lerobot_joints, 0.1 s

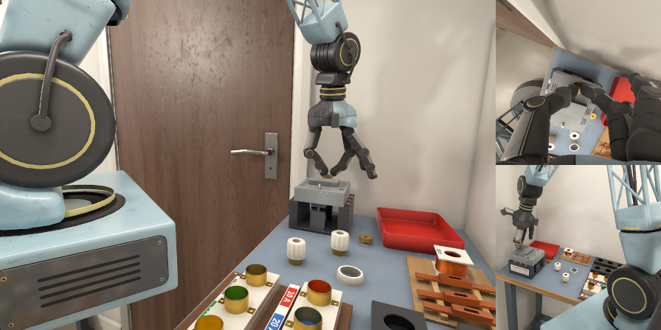R joints -3 18 2 119 11 34 38, 642 81 139, 15 13 -98, 75 -66 3, 3, tips 0 -13 175, 30 96 176, 0 14 178, -30 99 174. Torso joints 480. Camera 88 -397 264, 53 83 -17, 84 -54 0
{"j1.pos": -3.2, "j2.pos": 18.5, "j3.pos": 2.0, "j4.pos": 118.9, "j5.pos": 10.6, "j6.pos": 33.9, "j7.pos": 37.5, "grip.pos": 2, "thumb_x.pos": 0.0, "thumb_y.pos": -12.6, "thumb_z.pos": 175.3, "index_x.pos": 30.3, "index_y.pos": 96.4, "index_z.pos": 175.6, "middle_x.pos": 0.0, "middle_y.pos": 13.8, "middle_z.pos": 177.8, "ring_x.pos": -30.3, "ring_y.pos": 99.4, "ring_z.pos": 174.5, "t1.pos": 479.8}

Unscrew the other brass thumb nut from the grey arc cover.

{"j1.pos": 3.1, "j2.pos": 18.8, "j3.pos": 7.1, "j4.pos": 119.5, "j5.pos": 15.1, "j6.pos": 32.9, "j7.pos": 22.8, "grip.pos": 5, "thumb_x.pos": 0.0, "thumb_y.pos": -20.6, "thumb_z.pos": 175.3, "index_x.pos": 30.3, "index_y.pos": 113.4, "index_z.pos": 165.6, "middle_x.pos": 0.0, "middle_y.pos": 17.8, "middle_z.pos": 176.9, "ring_x.pos": -30.3, "ring_y.pos": 119.4, "ring_z.pos": 161.5, "t1.pos": 479.6}
